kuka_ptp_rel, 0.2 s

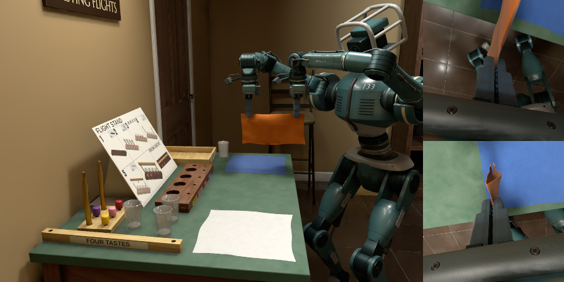R joints 123 30 -115 75 -60 91 -100, 527 -192 239, -1 0 -100, -65 -76 0, 2. L joints 118 3 -93 84 118 -91 42, 388 -70 239, 0 -1 -100, -64 -77 0, 2. Torso joints 362. Base. Camera 1426 898 488, -53 -81 -25, -83 55 -3

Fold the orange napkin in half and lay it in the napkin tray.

R: PTP_REL {A1 0.02, A2 0.08, A3 0.00, A4 0.07, A5 -0.01, A6 -0.01, A7 -0.01}
R: GRIP(1.0)
L: PTP_REL {A1 0.02, A2 -0.08, A3 0.00, A4 -0.05, A5 0.01, A6 -0.02, A7 0.03}
L: GRIP(0.3)
SET_base({forward -38.2, left -27.3, turn_left 0.69})
